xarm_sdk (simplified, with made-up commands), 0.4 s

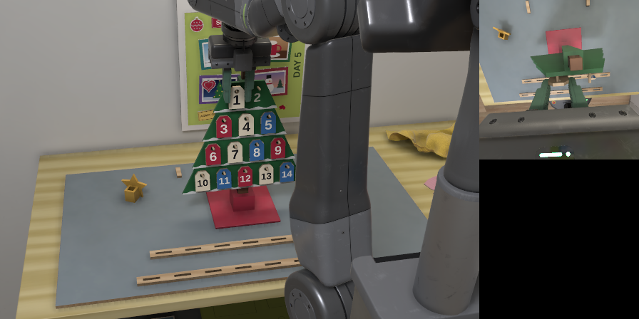R 515 60 313, 10 1 -99, -1 -100 -1, 30. Base. Camera -545 274 838, 83 -17 -53, -19 -98 1
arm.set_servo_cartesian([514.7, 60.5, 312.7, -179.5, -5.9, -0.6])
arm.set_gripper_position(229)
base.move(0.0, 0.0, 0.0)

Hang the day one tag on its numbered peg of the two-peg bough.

arm.set_servo_cartesian([527.4, 61.3, 308.5, -179.8, -6.3, -0.7])
arm.set_gripper_position(345)
